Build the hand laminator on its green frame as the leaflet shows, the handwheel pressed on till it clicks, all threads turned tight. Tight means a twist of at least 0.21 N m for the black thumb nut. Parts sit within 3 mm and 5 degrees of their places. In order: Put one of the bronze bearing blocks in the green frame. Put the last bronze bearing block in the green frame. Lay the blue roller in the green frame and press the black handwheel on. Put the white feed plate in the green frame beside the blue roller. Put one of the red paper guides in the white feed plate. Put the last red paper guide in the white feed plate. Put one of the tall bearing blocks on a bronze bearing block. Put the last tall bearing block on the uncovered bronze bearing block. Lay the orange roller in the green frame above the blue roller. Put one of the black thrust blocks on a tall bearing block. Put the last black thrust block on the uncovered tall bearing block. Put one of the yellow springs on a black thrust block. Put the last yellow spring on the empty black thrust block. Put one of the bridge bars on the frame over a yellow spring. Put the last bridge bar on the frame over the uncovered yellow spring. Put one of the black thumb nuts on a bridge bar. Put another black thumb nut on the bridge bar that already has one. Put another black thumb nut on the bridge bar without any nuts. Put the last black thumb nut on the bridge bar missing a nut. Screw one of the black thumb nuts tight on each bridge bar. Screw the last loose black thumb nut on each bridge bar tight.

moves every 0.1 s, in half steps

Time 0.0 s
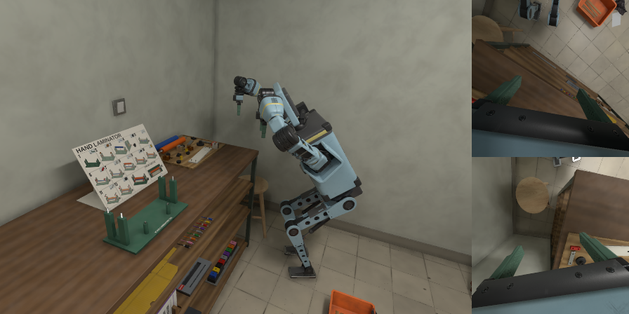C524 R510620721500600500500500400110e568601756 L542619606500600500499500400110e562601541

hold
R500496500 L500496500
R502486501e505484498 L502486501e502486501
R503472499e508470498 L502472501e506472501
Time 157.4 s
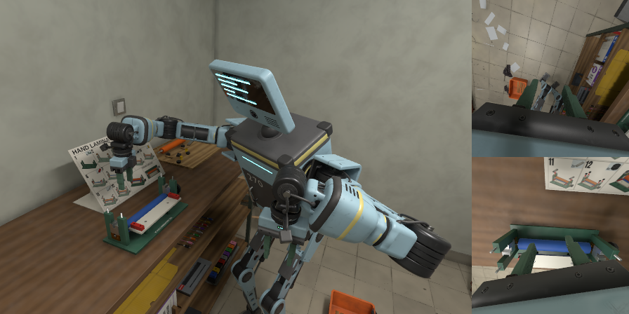C524 R399636483498600500507500600057e423599550 L533625379500600500407500538048e605597364

R501518627500470500500
R505518627500472500500
R510520627501472498500
R512522626501470498500
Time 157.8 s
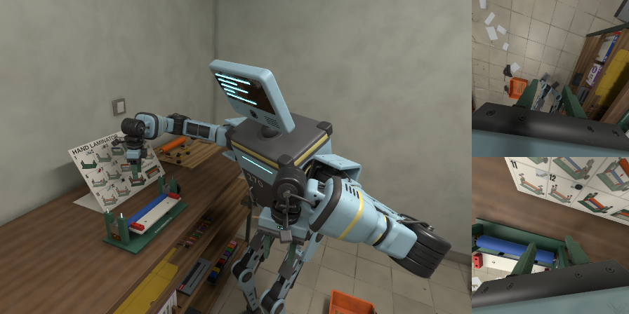C524 R401640510498600499485500599057e429602577 L533625379500600500407500538048e605597364

R518522625501470498500
R522522625503470499500
R526524622502472501500
R530524622500472500500
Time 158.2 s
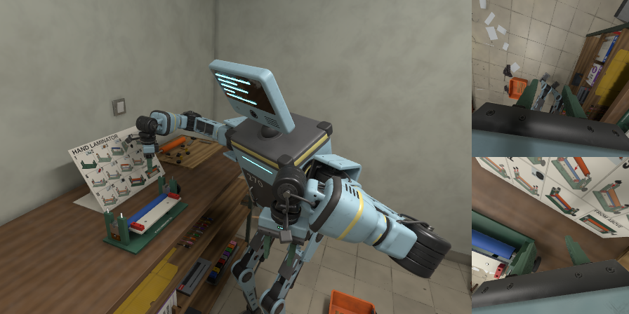C524 R406645537498600500464500593057e444604599 L533625379500600500407500538048e605597364

R534524620501472498500
R536524616501472498500
R533522601501476498500
R528518583500480500500
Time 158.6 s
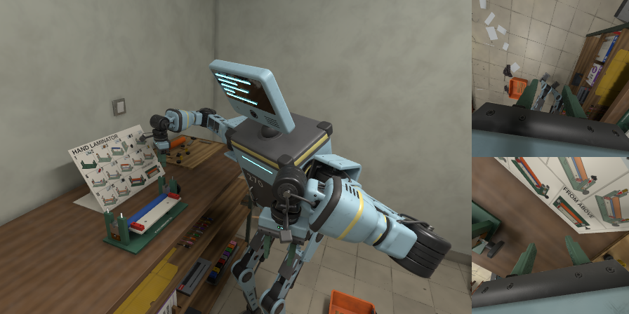C524 R414650560499600499446500584057e464602616 L533625379500600500407500538048e605597364

R521514559500484500500e551500527
R513508539501490498500
R506504519
hold
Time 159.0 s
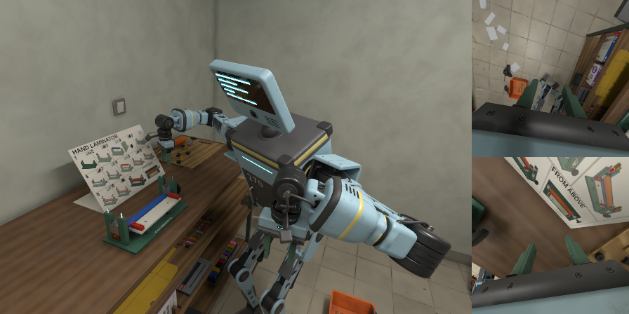C524 R416652567500600499441501581057e472602620 L533625379500600500407500538048e605597364

R500500500502500501500
hold
hold
B499499500
B493495500
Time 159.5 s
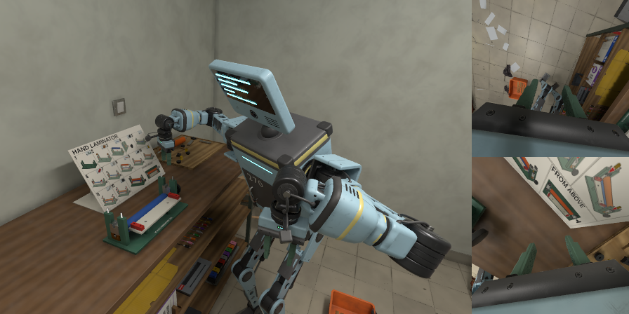C524 R416652567499600500441500581057e472602620 L533625379500600500407500538048e605597364

B481488500
B469480501
B459474501
B454471501
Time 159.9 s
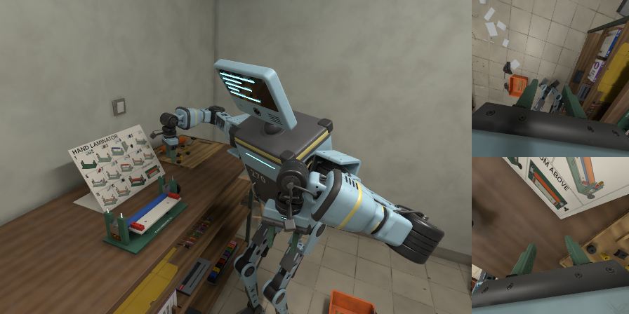C524 R420652577500600500441499581057e477602633 L537625389500600500407500537048e610597378

B454471500
B459473500
B468479501
B481488501
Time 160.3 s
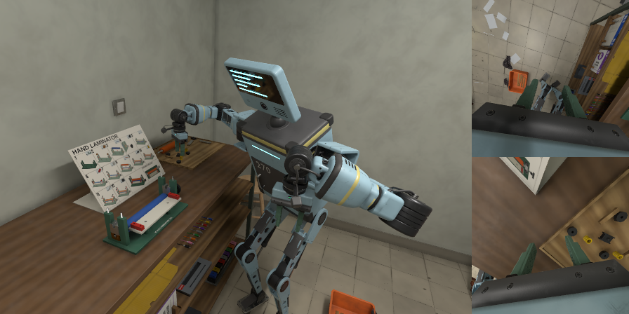C524 R428652601499600500441500581057e484602653 L546624413500600500407500537048e617597398

R497500494500500500500 B494496500
hold
hold
R500500500
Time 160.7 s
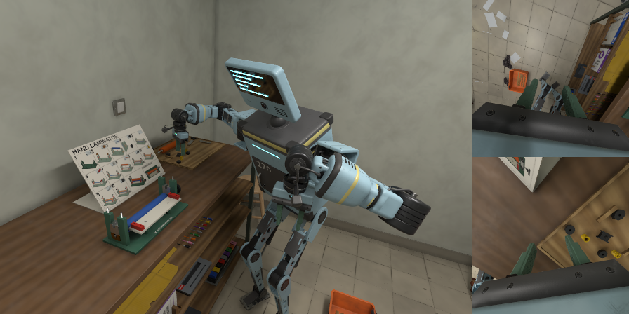C524 R428652601499600500441500581057e484602655 L546625414500600500407500537048e618597399

hold
hold
hold
R492500511500496500500
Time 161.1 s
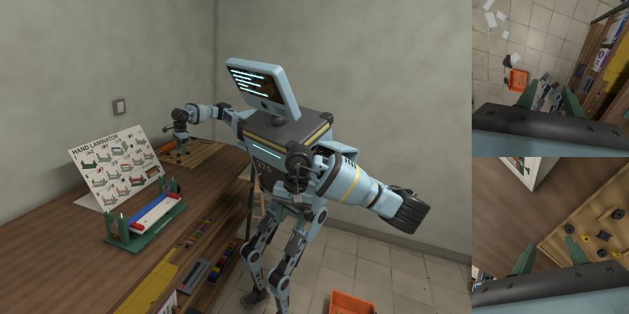C524 R428652602499600500441500581057e484602655 L546625414500600500407500537048e617597399

R485502528500492500500
R475504548500488500500
R465506561500484500500
R456506574500480500500
